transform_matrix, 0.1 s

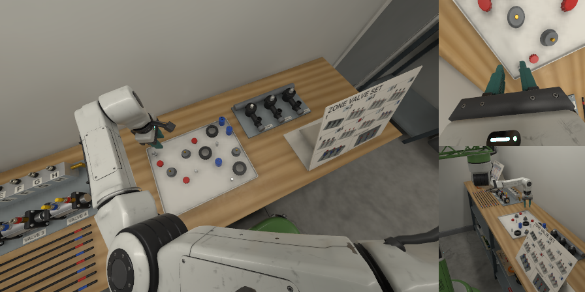R 809 268 104, 0 0 -100, -91 42 0, 34. Base. Head -28 68. Camera 492 168 629, 33 -18 -93, -47 -88 0
matrix: -0.418 -0.909 -0.001 0.809 -0.909 0.418 -0.001 0.268 0.001 0.001 -1.000 0.104; gripper: 0.034
base: 0.000 0.000 0.000
head: -0.490 1.187

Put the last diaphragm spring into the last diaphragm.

matrix: -0.362 -0.932 -0.001 0.811 -0.932 0.362 -0.001 0.313 0.002 0.001 -1.000 0.076
head: -0.490 1.185
